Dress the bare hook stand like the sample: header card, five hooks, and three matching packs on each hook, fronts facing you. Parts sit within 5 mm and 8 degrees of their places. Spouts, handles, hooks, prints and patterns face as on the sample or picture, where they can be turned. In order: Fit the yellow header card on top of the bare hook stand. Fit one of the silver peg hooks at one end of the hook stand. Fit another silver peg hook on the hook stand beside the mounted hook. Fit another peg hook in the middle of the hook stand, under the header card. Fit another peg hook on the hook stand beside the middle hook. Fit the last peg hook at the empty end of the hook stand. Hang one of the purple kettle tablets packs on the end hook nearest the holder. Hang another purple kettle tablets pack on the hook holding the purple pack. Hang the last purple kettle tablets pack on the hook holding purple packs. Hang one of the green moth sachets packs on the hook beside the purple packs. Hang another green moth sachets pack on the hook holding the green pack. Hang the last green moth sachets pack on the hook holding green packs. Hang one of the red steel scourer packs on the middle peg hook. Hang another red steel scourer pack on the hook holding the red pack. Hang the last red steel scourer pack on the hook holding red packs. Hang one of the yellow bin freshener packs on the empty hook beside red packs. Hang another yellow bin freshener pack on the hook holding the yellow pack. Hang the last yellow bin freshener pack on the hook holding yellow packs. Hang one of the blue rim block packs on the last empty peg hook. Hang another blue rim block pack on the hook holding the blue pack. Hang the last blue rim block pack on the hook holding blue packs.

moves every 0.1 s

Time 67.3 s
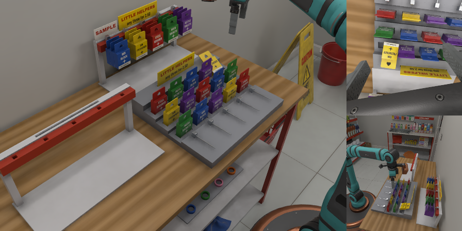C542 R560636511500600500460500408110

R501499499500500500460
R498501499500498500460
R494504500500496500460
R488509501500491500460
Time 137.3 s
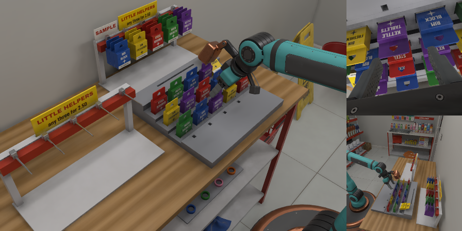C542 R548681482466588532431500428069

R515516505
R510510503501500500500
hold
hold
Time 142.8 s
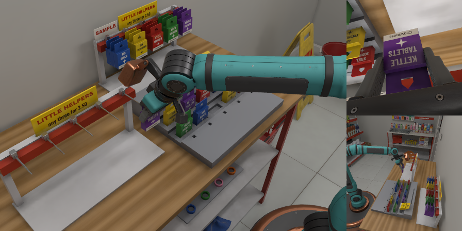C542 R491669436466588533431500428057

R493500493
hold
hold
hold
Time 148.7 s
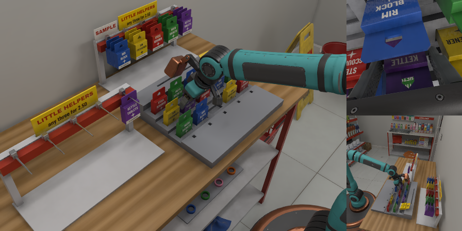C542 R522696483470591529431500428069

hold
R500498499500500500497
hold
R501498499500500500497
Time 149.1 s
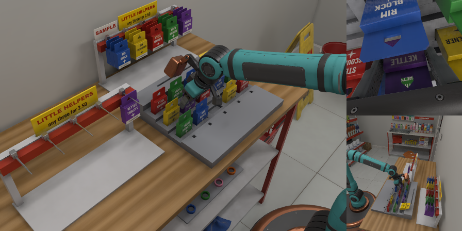C542 R522696483470591529431500428060

R501499499
R501499499500500500497
hold
R501499500501500500497
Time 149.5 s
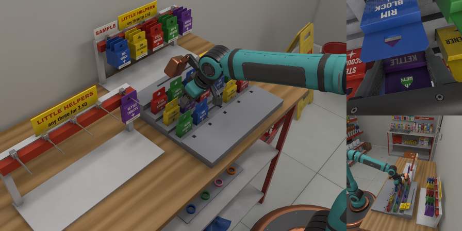C542 R522696483470591529431500428057

hold
hold
R501499499500500500500
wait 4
R500491500
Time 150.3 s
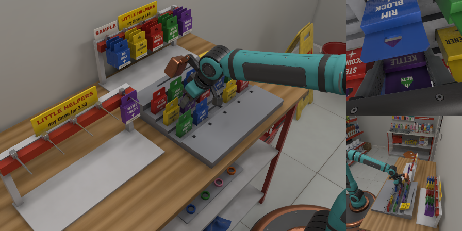C542 R522696483470591530431501428057

R500480500
R500464499
R501452498
R500444497
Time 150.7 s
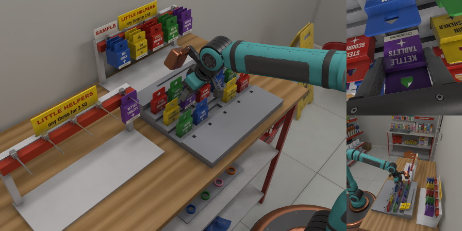C542 R522686483470591530431501428057

R498444495
R494454487
R489466478
R482481465
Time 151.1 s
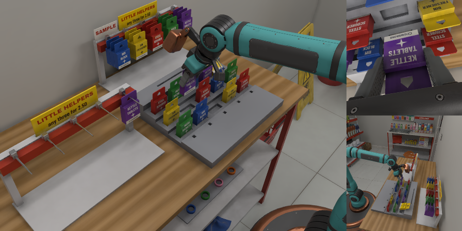C542 R520669479470591530431501428057

R477492455499500500500
R472499446
R470502442499499500500
R467502441
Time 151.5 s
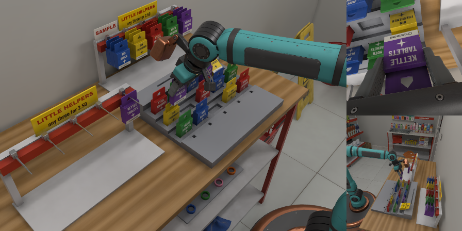C542 R511667462470591529431501428057

R466502442499499500500
R465502445
R467502449499500499500
R469502458
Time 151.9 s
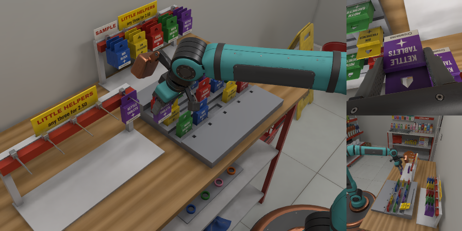C542 R499668442471591529431501427057

R472502468499500500500
R477501482
R483500493
R490499499
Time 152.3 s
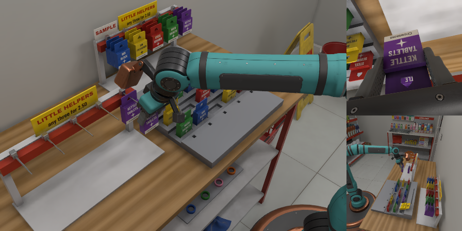C542 R490669434471591528431501427057

R496499500499500500500
R500499500
hold
hold
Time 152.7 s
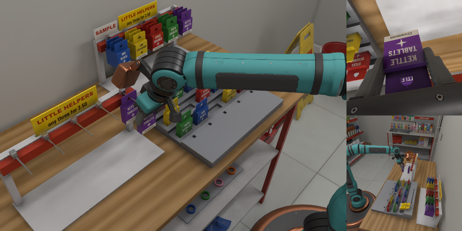C542 R489669434471592528431500427057

R495498506
R489499512
R482500518
R480502520
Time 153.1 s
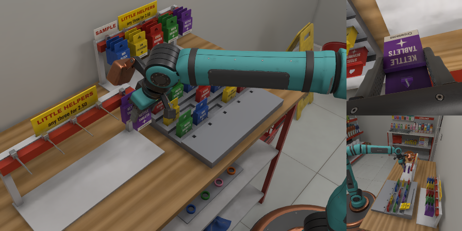C542 R484670438471592527431500427057

R483503518501500501500
R488503513
R494501507
hold
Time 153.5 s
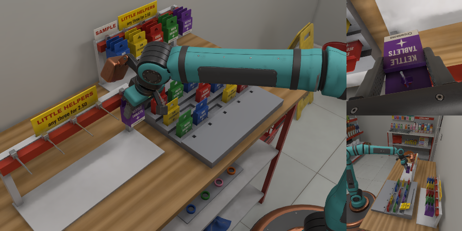C542 R480671442471591528431500427057

hold
hold
R501499499500500500512
hold
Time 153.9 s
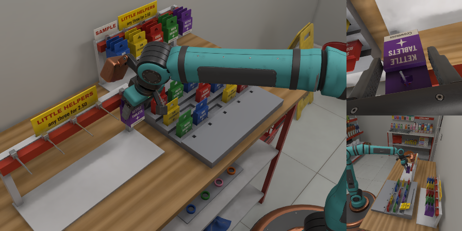C542 R480671442471591528431500427069

hold
R501499500
R501498500
R503492498
R506483495
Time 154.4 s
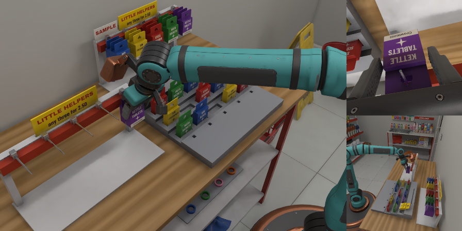C542 R480670442471591528431500427069

R512470492
R516461492
R522459497
R527465506
